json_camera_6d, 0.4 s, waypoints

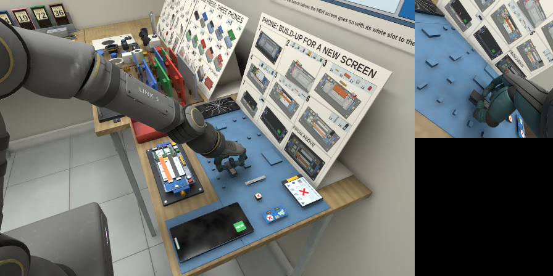R 62 80 647, 5 75 66, 94 -25 21, 5, tips 15 26 90, 15 50 92, 6 37 57. Base. Camera 508, -5 -75 -66
{"arm": {"position": [0.062, 0.080, 0.647], "rotation": [-0.323, -0.613, 0.721, 0.945, -0.252, 0.209], "gripper": 0.005, "thumb": [0.015, 0.026, 0.090], "index": [0.015, 0.050, 0.092], "middle": [0.006, 0.037, 0.057]}, "base": [0.000, 0.000, 0.000]}

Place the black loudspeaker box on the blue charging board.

{"arm": {"position": [0.038, 0.071, 0.627], "rotation": [-0.058, -0.658, 0.751, 0.997, -0.078, 0.009], "gripper": 0.000, "thumb": [0.015, 0.029, 0.089], "index": [0.016, 0.047, 0.090], "middle": [0.006, 0.037, 0.056]}, "base": [0.000, 0.000, 0.000]}
